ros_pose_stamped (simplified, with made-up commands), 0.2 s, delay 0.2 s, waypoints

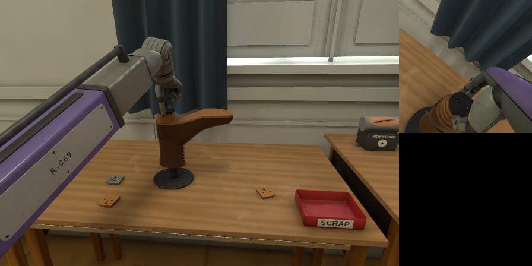R 712 -106 267, 3 3 -100, 100 6 4, 40, tips 15 17 122, 24 72 123, 6 72 123, -8 28 64, -17 31 56. Camera -115 -392 513, 91 19 -36, 19 -98 -2
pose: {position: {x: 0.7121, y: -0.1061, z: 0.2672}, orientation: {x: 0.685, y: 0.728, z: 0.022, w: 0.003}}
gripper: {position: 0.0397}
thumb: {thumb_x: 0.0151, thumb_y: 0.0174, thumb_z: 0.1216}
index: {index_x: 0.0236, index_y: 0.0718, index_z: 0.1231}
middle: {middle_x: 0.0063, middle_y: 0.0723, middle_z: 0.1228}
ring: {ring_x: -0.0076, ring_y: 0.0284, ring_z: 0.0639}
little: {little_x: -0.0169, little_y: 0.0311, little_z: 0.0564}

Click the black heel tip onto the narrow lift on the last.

pose: {position: {x: 0.7123, y: -0.1063, z: 0.2676}, orientation: {x: 0.685, y: 0.728, z: 0.018, w: 0.002}}
gripper: {position: 0.0257}
thumb: {thumb_x: 0.0181, thumb_y: 0.0494, thumb_z: 0.1114}
index: {index_x: 0.0221, index_y: 0.0535, index_z: 0.1190}
middle: {middle_x: 0.0055, middle_y: 0.0561, middle_z: 0.1175}
ring: {ring_x: -0.0078, ring_y: 0.0285, ring_z: 0.0627}
little: {little_x: -0.0160, little_y: 0.0315, little_z: 0.0574}
